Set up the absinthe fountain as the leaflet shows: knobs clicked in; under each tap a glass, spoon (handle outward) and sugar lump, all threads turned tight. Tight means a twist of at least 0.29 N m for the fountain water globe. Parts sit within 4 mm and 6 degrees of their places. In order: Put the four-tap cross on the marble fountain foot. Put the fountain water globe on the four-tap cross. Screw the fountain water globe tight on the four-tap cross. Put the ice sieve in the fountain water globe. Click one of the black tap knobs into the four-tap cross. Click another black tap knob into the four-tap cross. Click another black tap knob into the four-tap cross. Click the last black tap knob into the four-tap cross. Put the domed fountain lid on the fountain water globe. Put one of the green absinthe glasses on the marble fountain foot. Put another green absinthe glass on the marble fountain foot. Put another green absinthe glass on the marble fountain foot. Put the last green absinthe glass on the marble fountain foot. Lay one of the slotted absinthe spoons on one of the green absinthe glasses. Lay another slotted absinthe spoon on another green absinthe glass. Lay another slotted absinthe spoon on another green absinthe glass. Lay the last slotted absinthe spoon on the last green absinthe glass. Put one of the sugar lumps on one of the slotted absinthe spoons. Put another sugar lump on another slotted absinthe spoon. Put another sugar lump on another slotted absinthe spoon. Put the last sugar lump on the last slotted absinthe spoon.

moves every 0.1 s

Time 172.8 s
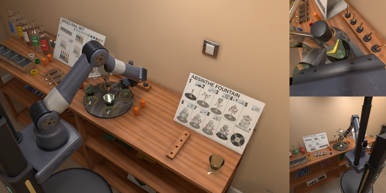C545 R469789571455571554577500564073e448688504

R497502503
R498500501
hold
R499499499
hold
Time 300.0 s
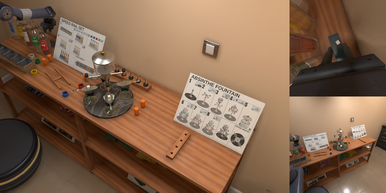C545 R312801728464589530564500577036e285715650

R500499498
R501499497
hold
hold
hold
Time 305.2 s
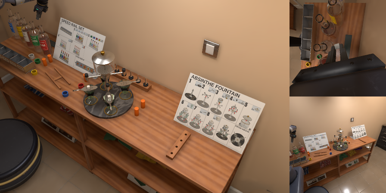C545 R310761712456589510522500597015e282692642

B500486500
B500481500
B499476500
B499470500
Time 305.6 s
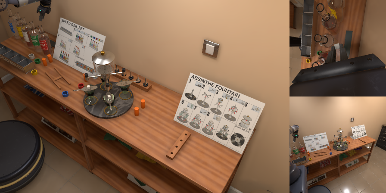C545 R317761706456589510522500597015e288692638

B499465500
B499459500
B499455499
B499450499
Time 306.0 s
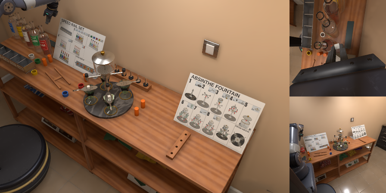C545 R332761695456589510523500597015e302692627

B499447500
B499443500
B499440500
B499438500
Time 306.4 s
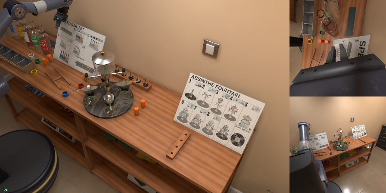C545 R353761680456589510522500597015e322692613

B499435499
B499431499
B498430500
B498427500
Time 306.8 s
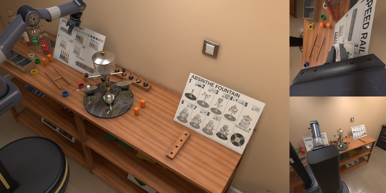C545 R378761662456589510523500597015e347692595

B499428499
B499428499
B498426500
B498427500
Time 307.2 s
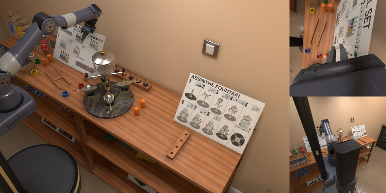C545 R404761643456589510523500597015e372692576

B499427500
B499428499
R500500499 B499431499
B498433500
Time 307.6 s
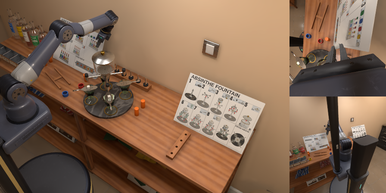C545 R429761624456589510523500597015e398692557

B498435500
B499438500
B499440499
B499444499
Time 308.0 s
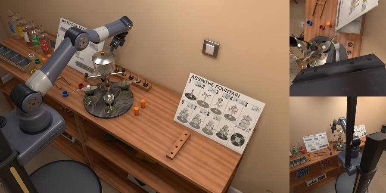C545 R451761608456589510523500597015e420692541

B499447500
B499453500
B499456500
B499462500
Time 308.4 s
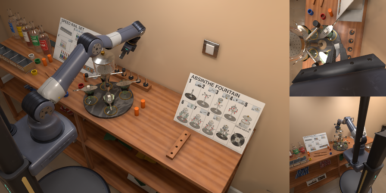C545 R468761596456589511523500597015e438692528

B499466500
B500472499
B500477500
B500482500
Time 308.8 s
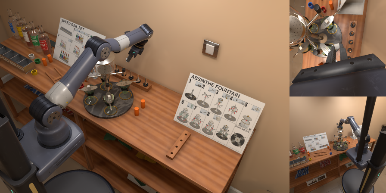C545 R477761589456589510523500597015e448692520

B499488500
B500494500
hold
hold
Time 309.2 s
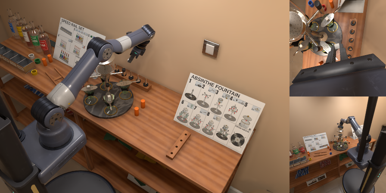C545 R479761588456589510523500597015e451692518

hold
hold
R499512489500492500500
R499526478500483501500
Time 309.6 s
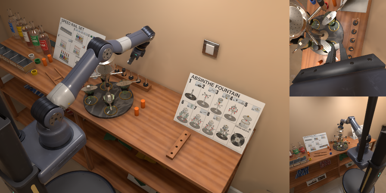C545 R479765585455589507515500599015e451693518

R499536471500477501500
R499537470500476501500
R497534473500479500500
R496527479500485500500
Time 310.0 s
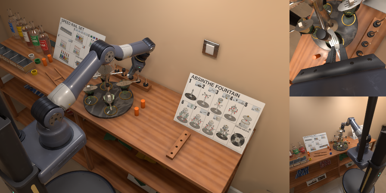C545 R478780573454588492483500598015e453696519

R495517488500491500500
R495511494
R496506497
R497502498
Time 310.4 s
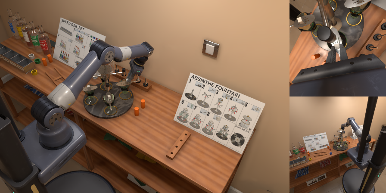C545 R476785571454588490477500597015e453697519

hold
hold
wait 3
R498500499500499500500
R495500499
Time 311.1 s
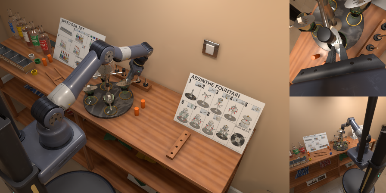C545 R476785571454588489477500597015e452697519

R493500498
R493500498
R493502497500499500500
R494502498
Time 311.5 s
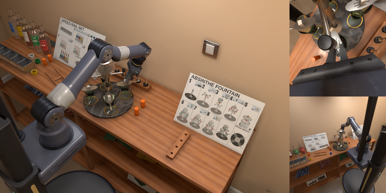C545 R473786570454588489476500597015e451695519

R496502499
R498501499
R499501499
R500500499500500500512
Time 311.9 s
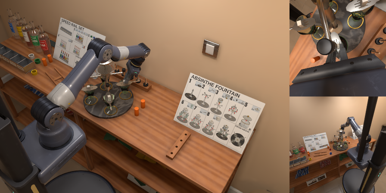C545 R472787570454588489476500597015e451694520

hold
hold
hold
hold
hold
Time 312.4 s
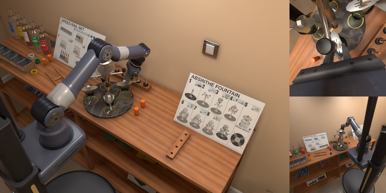C545 R472787570454588489476500597027e451695520

R503492500
R507485501500500500506
R512481502
R516479503500500500524
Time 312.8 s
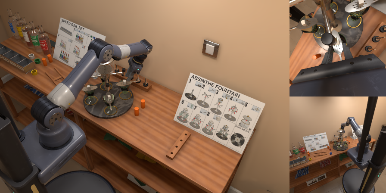C545 R476780571455588489476500597037e451695519

R522479504
R526481505500500500529
R526485506
R524489505500500500520
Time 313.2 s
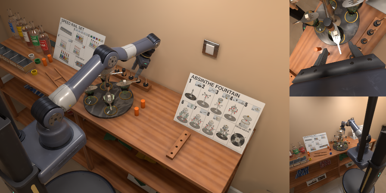C545 R487773574455588488476500597073e456704520

R517494503
R511497501
R504498500
R501499499
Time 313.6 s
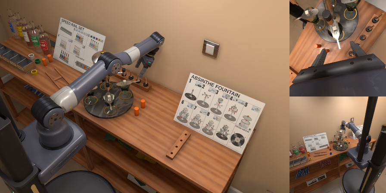C545 R491771575455588488476500597080e459715520

hold
hold
hold
hold
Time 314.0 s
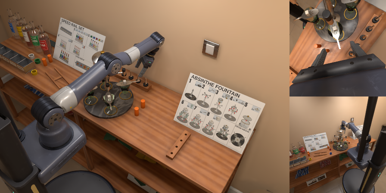C545 R491772575455588488476500597080e459715520

hold
hold
hold
hold
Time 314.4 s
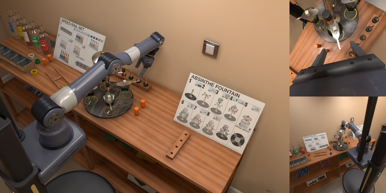C545 R491772575455588488476500597080e459715520

done
